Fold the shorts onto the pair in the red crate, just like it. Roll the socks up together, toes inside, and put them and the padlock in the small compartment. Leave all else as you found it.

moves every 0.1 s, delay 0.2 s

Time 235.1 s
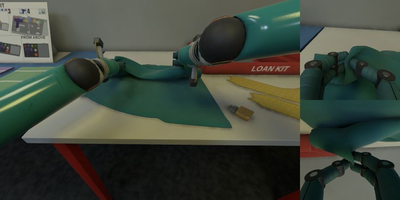C538 R530543358500547588400500500000t500494642i512508645m488507644e596491279 L462549369500527596600500500000t500505641i512490645m488490645e423536249 E500538

R500504480 L499502488501499500500e502508486
R500505480 L500502488
R499504480 L500502488501500500500
R499504480 L500501488
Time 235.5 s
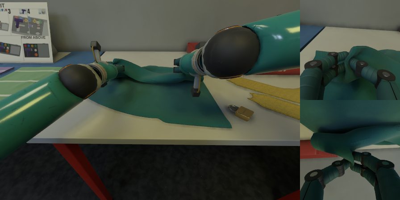C538 R530545350500547588400500500000t500494642i512508645m488507644e598493277 L462550364500526597600500500000t500505641i512490645m488490645e424540243 E500538

R499504480 L500502488501500500500
R500504480 L500501488
R500504480 L500501487501500500500
R500504480 L500502487502500500500
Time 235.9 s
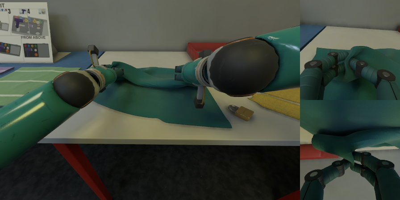C538 R530547341500547588400500500000t500494642i512508645m488507644e600495275 L462551358500525597600500500000t500505641i512490645m488490645e423542238 E500538

R500504480e501504497 L500502487
R500503480 L500502487501500500500
R500503480 L500501487501500500500e497503489
R500505480 L500503486501500500500e497504488
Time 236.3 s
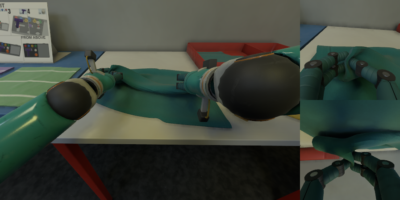C538 R530549332500547588400500500000t500494642i512508645m488507644e601498273 L462552353500523597600500500000t500505641i512490645m488490645e423545232 E500538

R499504482 L500501487e499504488
R499502484 L501502489501500500500e500503489
R500501487 L501500492e500502492
R500502490 L500501494e500502494
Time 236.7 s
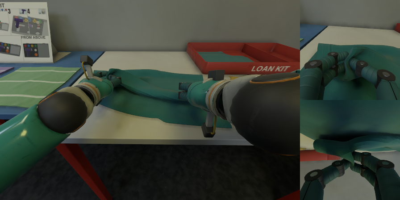C538 R530550323500547588400500500000t500494642i512508645m488507644e602501271 L462552347500522598600500500000t500505641i512490645m488490645e422546227 E500538

L500501497e500501497
L500500499e500500499
hold
hold
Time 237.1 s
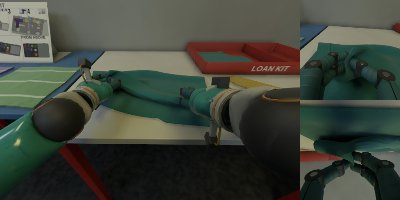C538 R530551319500547588400500500000t500494642i512508645m488507644e602502271 L463553344500521598600500500000t500505641i512490645m488490645e422547225 E500538

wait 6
R500502497 L500501498
R500504495501500500500 L499502496
R500506492502500500500 L499503494501500500500
R500507490503500500500 L499504493
